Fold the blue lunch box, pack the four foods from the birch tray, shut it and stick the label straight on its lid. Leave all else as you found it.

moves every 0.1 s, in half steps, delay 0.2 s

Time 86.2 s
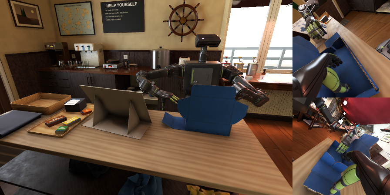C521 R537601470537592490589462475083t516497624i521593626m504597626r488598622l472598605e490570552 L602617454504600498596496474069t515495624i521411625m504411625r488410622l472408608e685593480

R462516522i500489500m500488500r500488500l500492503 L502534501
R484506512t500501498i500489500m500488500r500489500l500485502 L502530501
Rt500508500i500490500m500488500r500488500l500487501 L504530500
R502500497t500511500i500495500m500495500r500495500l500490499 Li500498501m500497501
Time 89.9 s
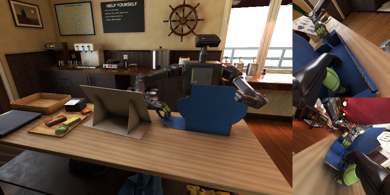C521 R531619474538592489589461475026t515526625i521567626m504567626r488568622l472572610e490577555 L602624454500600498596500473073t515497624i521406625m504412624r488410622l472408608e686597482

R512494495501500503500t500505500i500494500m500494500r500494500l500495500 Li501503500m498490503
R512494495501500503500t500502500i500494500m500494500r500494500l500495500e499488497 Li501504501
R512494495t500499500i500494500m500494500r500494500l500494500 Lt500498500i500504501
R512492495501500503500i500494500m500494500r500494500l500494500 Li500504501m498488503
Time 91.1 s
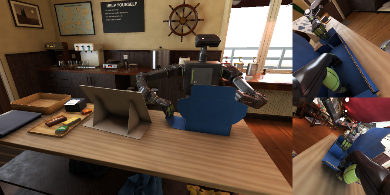C521 R538615472532594490591466475000t515536623i521551624m504552624r488550622l472551610e490574553 L602624454499600498596500473068t515496624i521412625m504413625r488410622l472408608e686598482

R512494495503500502500t501515495i499492497l501498500 Li500501501m497484502
R509496496t502516495i499492497m500497499 Li500500501
R506500497r501496498
Rt502516494 Li500499500m497484501
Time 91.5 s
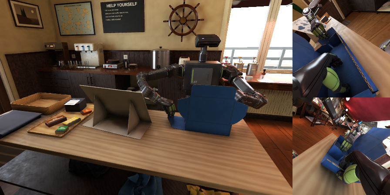C521 R540614471531595492591468474000t515536623i521549624m504550624r487550622l473550610e490573551 L602624454499600498596500473068t515496624i521413626m504412626r488410622l472408608e686597482

hold
R502500497499500502500 Li500498499
R513484494501500510500 Lm498484501
R527464490506500522500
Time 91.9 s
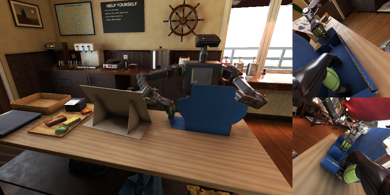C521 R540614471530595491591469475000t515536623i521549624m504550624r487550622l473550610e490573551 L602624454499600498596500473069t515496624i521413626m504411625r488410622l472408608e686597482

R536456489507500527500l500499499 Li501498500m498483501
R542456487507502527500 Li501498500
R546460485506502526500e519452458 Le493504501
R548464484507500525500 Li500498500
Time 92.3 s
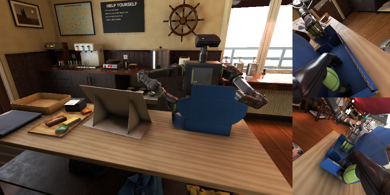C521 R546606469513599496596487474000t515536623i521549624m504550624r487550622l472551610e492566545 L603624454499600498596500473070t515496624i521412625m504411625r488410622l472408608e686597482

R551468483507500525500 Lm497484501
R554474482506502526500l501497499
R554482482506502526500
R557490482507502525500m501497498 Li500498501m497484502
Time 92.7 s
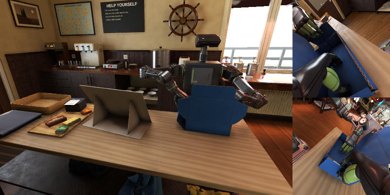C521 R558598466491600502596510474000t515536623i521549624m504550624r487550622l472551610e499556534 L603624454499600498596500474070t515496624i521411625m504410625r488410622l472408608e686597482

R558496480507502525500e556464447
R557500482506500522500e558464450 Lm497485502
R537502487504502514500l502496499e538482469 Li500498500
R513504494500502504500e514498487
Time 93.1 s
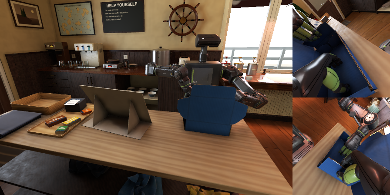C521 R569597463474596507593527475000t515536623i521549624m505550624r487550622l472552610e511549522 L603624454499600498596500473071t515496624i521411626m504409626r488410622l472408608e686597482

hold
Lm496486501
Li500498499
R491502500498502496500t501511497i499495498m500498499r501497499l501497499
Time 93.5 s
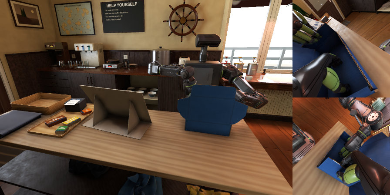C521 R570597463473596507593528475000t515536623i521549624m505550624r487550622l473552610e513548521 L603624454499600498596500473071t515496624i521411626m504410626r488410622l472408608e686597482

R468502504496502486500t500503500i500499500m500499500r500499500l500499500 Lm497486501
R445504512494502478500t500498500i500502500m500502500r500502500l500502500 Li500501500
R434508515493502473500t500497500i500504500m500504500r500504500l500503500
R434512515492500470500t500494500i500509500m500510501r500509500l501507499 Lm497487502
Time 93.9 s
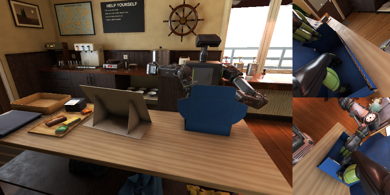C521 R563597465483598504595518474002t515534624i521550625m505551624r487551622l473553611e507551526 L603624454499600498596500473072t515496624i521409625m504410625r488410622l472408608e686597482

R437516514491500467500t500480500i500524501m500520501r499523500l501525499e447538564
R443512516490500469500t500469499i500529501m500524501r500528500l500529499 Li500501500
R452492512493502475500r501521499l500522499
R458468508497502482500t500490500m499513500r501512499l499511499
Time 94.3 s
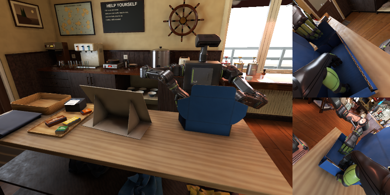C521 R551600468506600497596494473048t515511624i521575626m505573625r486575622l473578610e496560539 L603624454499600498596500473071t515496624i521410625m504411625r488410622l472408608e686597482

R469444505499500490500t500504501m499507500
R473440510501502494500t500508501
R467466530506514490500
R457496547508524486500
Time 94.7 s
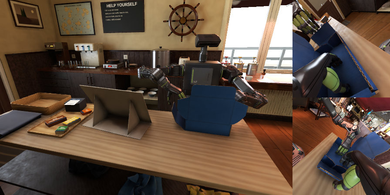C521 R546590470513599496595486472058t515509624i521582626m504582625r487582621l473585609e493559545 L603624454499600498596500473070t515496624i521410625m504411625r488410622l472408608e686597482

R452512556509528484500 Li500501501
R448522551505528487500e474510591 L499528502501498489500
R439540539498526492500e479510589 Lm498485502
R440548524493520496500
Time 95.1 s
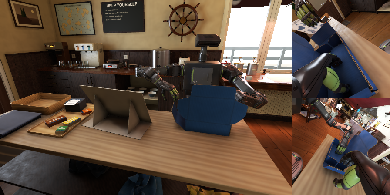C521 R536591481523597497586478454056t515511624i521582626m504582625r487583621l472585609e486562562 L602624454499600498596500474070t515496624i521411626m504411625r488410622l472408608e686597482

R464532511495512497500
hold
Li500499499m499490501
Lm499493501
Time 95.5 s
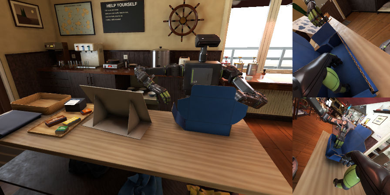C521 R528598485525596491580474446056t515511624i521582626m504582625r487583621l472585609e484564573 L602624454499600498597500474073t515496624i521412626m503405626r488410622l472408608e686598482

Lm500495501
Lt500499500m500492501
R513514494500496496500 L503528502t500493501i499502501m501500501
R531532486499490490500 Lt500487500i499505500m501503500
R545532482499484486500 Lt500484500i499507501m501505501
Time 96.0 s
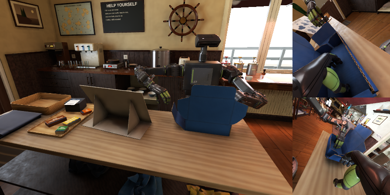C521 R528598484525596491580474446056t515511624i521582626m504582625r487583621l472585609e485564572 L602624454499600498597500474074t515496624i522412625m503402625r488410622l472408608e686598482

R551518479498482483500 Lt501482499i499509500m501506500
R558506480498482480500 Lt501488500i499506501m501506501
R560502479499482477500 Lt501498500i499503500m501506500
R556506479497484473500 Lt500504500i500501500
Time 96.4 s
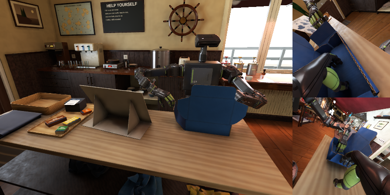C521 R538603481537593494583464456056t515511624i521582626m504582625r487583621l472585609e486569564 L601624454500600499597500474060t515484624i521414625m503405625r488410622l472408608e685597482

R550512480495488469500 Lt500507500i500499500
R547516486496492468500 Lt500508500
R546518487494496467500e517558482 Lt500508501i500498501m500503501
R554518487496498479500e519556483 Lt500507501
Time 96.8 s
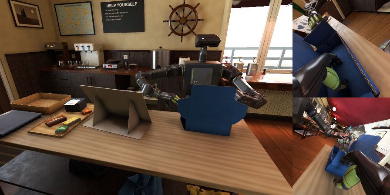C521 R550604477556582496577446467056t515511624i521582626m504582625r487583621l472585609e489576556 L601624454500600499597499474059t515484624i521415625m504407625r488410622l472408608e685597482

R560518484501498498500e521542475
R565516479504498514500e521518464 Lt500506500i500497500
R566518480505496524500
R550516485506496522500m500504502 Lm500502500
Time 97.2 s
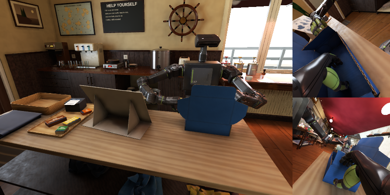C521 R562607474565576496571437469054t515511624i521582625m504579624r487583621l472585609e493585551 L601624454500600499597500474064t515490625i521415625m504407625r488410622l472408608e685597482

R522508494
Lt500504500
hold
R501502498i500498500r500498500l500498500
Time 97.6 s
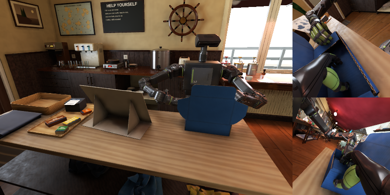C521 R570610472556583500579447469058t515510624i521582625m504585626r487583621l472585609e495584546 L602624454500600499597499474067t515492625i521413625m504406625r488410622l472408608e685597482

R499506493502500504500i500495500m500499499r500495500l500496500
R498512487507498508500r500499500l500496500
R495514488510498510500i500495500l500496500
R497514494510498510500i500495500r500501500l500496500
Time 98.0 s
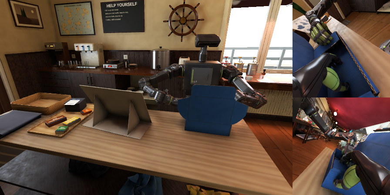C521 R569611471555584501579448468056t515511624i521579626m504584625r487582621l473582609e496583544 L602624454500600499597499474068t515492625i521413625m504406624r488410622l472408608e685597482

R498512496510498510500t500504500i500498500m500499500r500499500
R499514497510498510500t500508500i500497499m500498500
R498514499510498510500t500508500i500496499m500497500l500498500
R498512499510498510500t500507500m500497500l500498500
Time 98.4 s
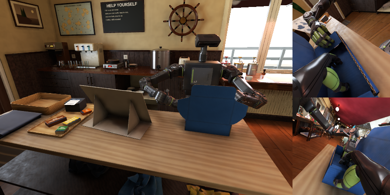C521 R569614470548587508584457466052t515513624i521576626m504583625r487582621l473578609e497582541 L602624454500600499597500474069t515493625i521413625m504406624r488410622l472408608e685597482

R498512499510496510500t500505500i499496500m500497500r500499500l499500500
R498512499510496510500t500504499i499496500m500497500
R498512499510496510500t500504499i500495500m500496500
R498512499510496510500t500505499i500494500m500496500r500499500
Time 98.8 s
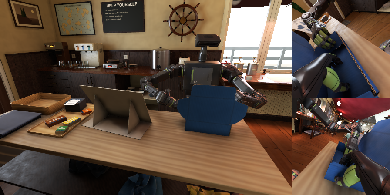C521 R568616471541590516587465466041t516521624i521573625m504580625r488581621l472577609e499580538 L602624454500600499597500474069t515493625i521413625m504406624r488410622l472408608e685597482

R498512499510496510500t500506499i500494499l501499500
R497512501509496512500t500506499i500494499m500497499r500499500
R497510501t500507499i500494499m500496499r500499500
R496504500t500507499i500494499r500498500
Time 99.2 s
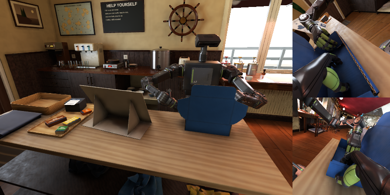C521 R567619471534591524591475466031t516526623i521568625m504576625r488580621l472577609e501579534 L602624454500600499597500474069t515493625i521413625m504406624r488410622l472408608e685597482

R495502501t500507499i500494499m500497500
R495502501t500507499i499492499m500497500r500498500e496494502
R495502501t500507498i499490498m500497500r500498500
R497500501502500501500t500507498i499488497m500496500r500498500
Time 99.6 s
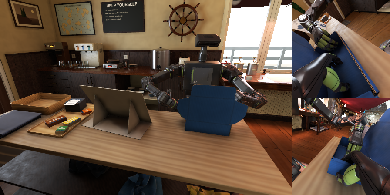C521 R566620471532591525591477466022t516533622i521567625m504571624r488578621l473576609e501578534 L602624454500600499597500474069t515493625i521413625m504406624r488410622l472408608e685597482

Rt500508498i500486497m500496500r500498500
Rt500509497i500486496m500496499r500498500l500499500
Rt501511497i500486496m500496499r500497500
R497502501503500499500t501513496i499485495m500496499
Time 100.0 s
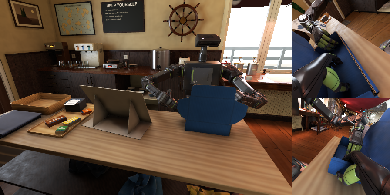C521 R565620471531591526591478466017t516534622i521565625m504568625r488576621l473576609e501578534 L602624454500600499597500474069t515493625i521413625m504406624r488410622l472408608e685597482

R497508501514500496500i499484495r500497500l499498500
R497514501523500492500t501514495i499483495m500495499r500497500
R496522500525500493500t501516495
R496528500526502494500t502518493i500483494r500497499l500498500
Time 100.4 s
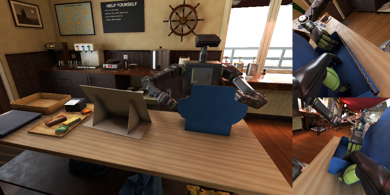C521 R566620472533589530591478466016t516535622i521564625m504567624r488573621l473575609e503578532 L602624454500600499597500474069t515493625i521413625m504405624r488410622l472408608e685597482

R495530501t503521492i500485495m500496499r500497499
Rt504523491i500487495m500496499l500498500
Rr500498500
Rt504524490r500498500
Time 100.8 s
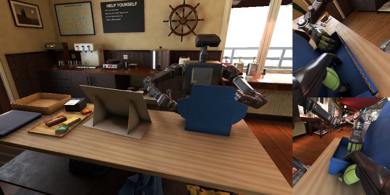C521 R566620472533587536592479467009t514535622i521555623m504562623r488569621l473574609e504579530 L602624454500600498597500474069t514493625i520412625m503406624r488410622l472408608e685597482

Ri499490496l500498500
R496530500520508493500t504525489m500499499r500498500
R496534500523508492500t504526488i499488495r500498500
R496536500524508491500t504527488m500499500r500498500l499498500
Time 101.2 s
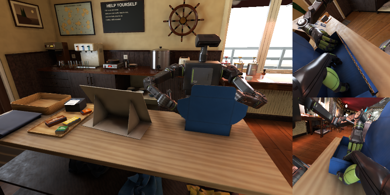C521 R566620472532588536592480467007t515536622i521555623m504559623r488567621l473573609e505579529 L602624454500600498597500474069t514493625i520412625m503406624r488410622l472408608e685597482

R496538500524510491500t504527487i499487494m500499500r500498500
R496540500t504528487r500498500
Rt504529486i499486494m500499500r500497500l500498500
Rt504530485i500485493l500497500
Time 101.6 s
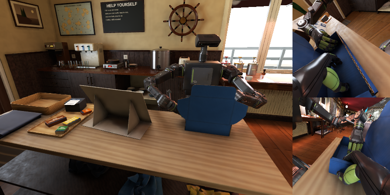C521 R565620472532587537593480468005t515536622i520555624m504558622r488565621l473572609e505579529 L602624454500600498597499474069t514493625i520412625m503406624r488410622l472408608e685597482

Rm500499500r500497500
Rt504531484i499484492m500499499r500497499
R496540500526512492500t504529485i498486493
R496542500528512491500t503524489i498488494m500501500r500498500
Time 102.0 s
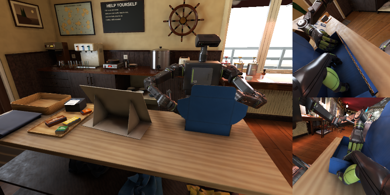C521 R565620472532587537593480468005t516537622i522555624m504557622r488561620l473570609e505579529 L602624454500600498597500474069t514493625i520412625m503406624r488410622l472408608e685597482

Rt502520492i499490496m500502501r500500501
Rt502518493i499492496m500503501
Rt502516494i499493497m500503501
Rt501515495i500494497r500499500
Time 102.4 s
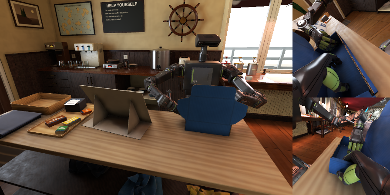C521 R565620472532587537593480468006t516536622i520555624m504559622r488560621l473570609e506579529 L602624455500600498597500474070t514493625i520412625m503406624r488410622l472408608e685597482

Rt501514496i500494498
Rt501513496i500495498m500501501
Rt501513496
R495538501520510493500t501506498i500498499 L504510498
R495530501512510495500t500500499i500501500m500500499r500501500l500501500 L504482498
